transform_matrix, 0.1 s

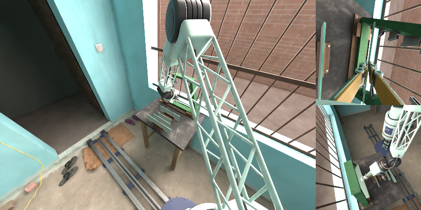R 925 165 154, 61 -36 -70, 61 -36 71, 4. Base. Camera 62 224 848, 73 12 -68, 17 -99 0
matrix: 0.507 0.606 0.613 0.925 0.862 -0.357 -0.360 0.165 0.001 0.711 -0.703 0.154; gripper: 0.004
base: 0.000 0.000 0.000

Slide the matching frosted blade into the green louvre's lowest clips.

matrix: 0.507 0.603 0.615 0.936 0.862 -0.357 -0.360 0.158 0.002 0.713 -0.701 0.140; gripper: 0.000
